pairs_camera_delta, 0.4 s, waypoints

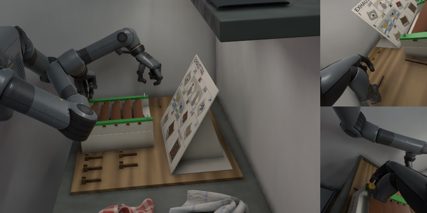R -282 -37 1830, 11 88 47, 18 -48 86, 18, tips 16 28 124, 25 63 125, 6 62 124, -13 41 61. L -40 -94 2011, 4 92 38, -91 -13 40, 23, tips 17 -19 107, 26 -74 109, 6 -44 75, -13 -41 67. Base. Camera 741, -5 -93 -36

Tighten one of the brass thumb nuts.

R: position x=+1 y=-5 z=-2 rotation rx=-1.6 ry=-25.4 rz=-9.9 grip=+5 thumb thumb_x=+0 thumb_y=-2 thumb_z=+0 index index_x=+0 index_y=+3 index_z=+0 middle middle_x=+0 middle_y=+2 middle_z=+0 ring ring_x=+0 ring_y=+0 ring_z=+0 | L: position x=+0 y=+0 z=+0 grip=-1 thumb thumb_x=+0 thumb_y=+0 thumb_z=+0 index index_x=+0 index_y=+0 index_z=+0 middle middle_x=+0 middle_y=+0 middle_z=+0 ring ring_x=+0 ring_y=+0 ring_z=-1 | base forward=+0 left=+0 turn_left=+0.0
